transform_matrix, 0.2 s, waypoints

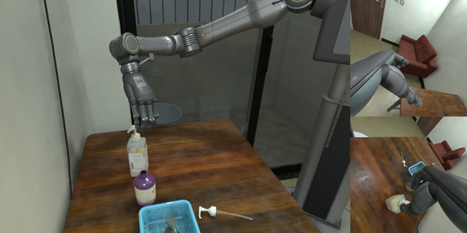R 519 -618 245, -2 -20 -98, 31 93 -19, 59, tips 18 17 148, 25 94 149, 4 94 149, -15 95 145, -32 97 130. L 645 321 328, 71 -47 -52, -51 -85 8, 114, tips 18 13 147, 25 -124 148, 5 -124 149, -15 -125 145, -33 -123 122. Camera 1051 -113 647, -72 -50 -48, -56 83 -2
right matrix: -0.951 0.310 -0.017 0.519 0.307 0.931 -0.199 -0.618 -0.046 -0.194 -0.980 0.245; gripper: 0.059; thumb: 0.018 0.017 0.148; index: 0.025 0.094 0.149; middle: 0.004 0.094 0.149; ring: -0.015 0.095 0.145; little: -0.032 0.097 0.130
left matrix: 0.483 -0.513 0.709 0.645 -0.215 -0.855 -0.472 0.321 0.849 0.075 -0.523 0.328; gripper: 0.114; thumb: 0.018 0.013 0.147; index: 0.025 -0.124 0.148; middle: 0.005 -0.124 0.149; ring: -0.015 -0.125 0.145; little: -0.033 -0.123 0.122

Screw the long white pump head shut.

right matrix: -0.973 0.231 -0.005 0.536 0.231 0.972 -0.043 -0.644 -0.005 -0.043 -0.999 0.245; middle: 0.004 0.093 0.149; ring: -0.015 0.095 0.144
left matrix: 0.482 -0.514 0.710 0.644 -0.214 -0.855 -0.473 0.322 0.849 0.076 -0.522 0.328
